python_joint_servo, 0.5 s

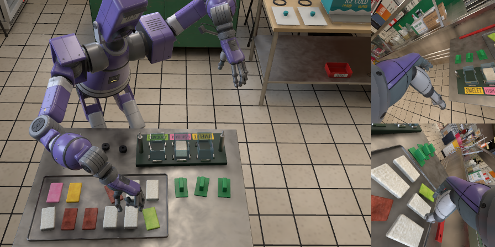R joints 103 38 -53 71 76 -65 -48, 699 -214 885, 32 -17 -93, 45 89 0, 34, tips 15 13 124, 15 81 126, 6 44 74, -10 40 66. L joints 20 123 39 105 107 -70 35, 500 294 1132, 0 0 -100, -100 0 0, 96, tips 15 12 123, 21 -106 124, 4 -106 125, -13 -107 122. Torso joints 316. Base. Camera 1419 -445 2019, -61 37 -70, 50 87 3
right.servo_j([1.796, 0.670, -0.923, 1.231, 1.328, -1.137, -0.834])
right.gripper.move(0.034)
right.move_thumb(0.015, 0.013, 0.124)
right.move_index(0.015, 0.081, 0.126)
right.move_middle(0.006, 0.044, 0.074)
right.move_ring(-0.010, 0.040, 0.066)
left.servo_j([0.354, 2.146, 0.681, 1.825, 1.860, -1.222, 0.616])
left.gripper.move(0.096)
left.move_thumb(0.015, 0.012, 0.123)
left.move_index(0.021, -0.106, 0.124)
left.move_middle(0.004, -0.106, 0.125)
left.move_ring(-0.013, -0.107, 0.122)
torso.move(0.316)
base.move(0.000, 0.000, 0.000)

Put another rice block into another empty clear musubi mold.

right.servo_j([1.792, 0.674, -0.939, 1.231, 1.329, -1.117, -0.835])
right.move_index(0.015, 0.080, 0.126)
